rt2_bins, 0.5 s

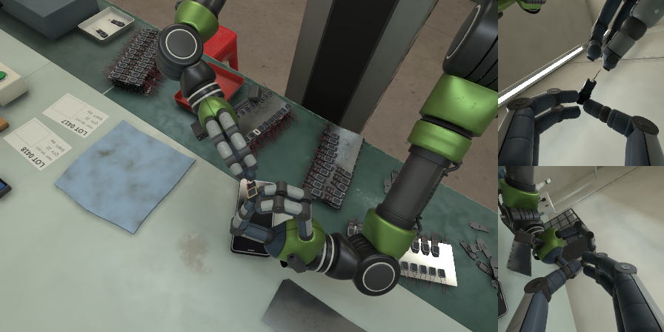R 397 27 198, 53 84 14, 26 -32 91, 1, tips 0 -9 145, 12 10 146, -12 10 147. L 447 69 232, 19 -61 77, 48 -63 -62, 4, tips 0 11 129, 12 -11 131, -12 -7 130. Camera 637 151 621, -49 -25 -84, -56 82 9

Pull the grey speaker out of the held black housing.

0 131 132 131 131 133 128 251 128 128 128 128 128 128 128 128 128 128 128 128 128 128 128 255 128 128 128 128 128 128 128 128 128
